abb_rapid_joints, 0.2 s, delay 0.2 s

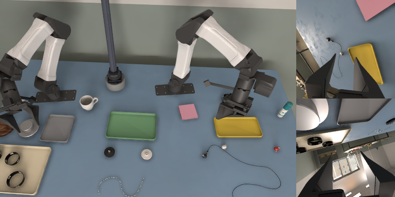R joints -35 -41 148 31 45 -28, 293 -332 108, 79 31 -53, -28 95 15, 75. L joints -47 1 109 61 65 3, 296 443 111, 41 -19 -89, -66 62 -43, 50. Camera 767 114 882, -60 4 -80, 7 100 0
T_ROB_R: MoveAbsJ [-34.5,-40.9,148.2,30.6,45.2,-27.9], vmax, fine, tool0;
T_ROB_R: g_MoveTo 75.0;
T_ROB_L: MoveAbsJ [-47.2,0.8,109.1,61.5,64.5,3.5], vmax, fine, tool0;
T_ROB_L: g_MoveTo 50.0;

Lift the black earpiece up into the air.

T_ROB_L: MoveAbsJ [-33.0,5.5,104.5,57.9,68.9,-14.6], vmax, fine, tool0;
